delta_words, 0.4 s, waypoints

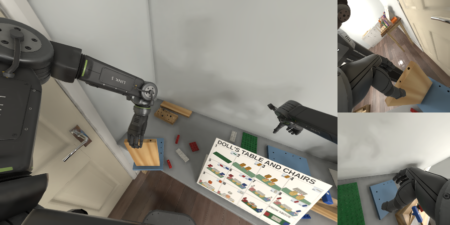R 589 528 362, 5 100 -1, 99 -5 14, 64, tips 13 1 104, 17 78 105, 3 77 105, -11 78 102, -23 79 90. L -130 445 274, 0 100 0, 34 0 94, 62, tips 13 -3 104, 17 -77 106, 4 -77 105, -10 -78 103, -23 -77 91. Base. Camera 1533, 0 73 68, 100 0 0

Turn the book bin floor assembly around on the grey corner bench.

R right 0 close 1t500500500i500500500m499500501r500500500l500501500 L right 4 down 76 near 1 tipaway 0 open 1t500500500i500500500m500500500r500500500l500500500 B500500500
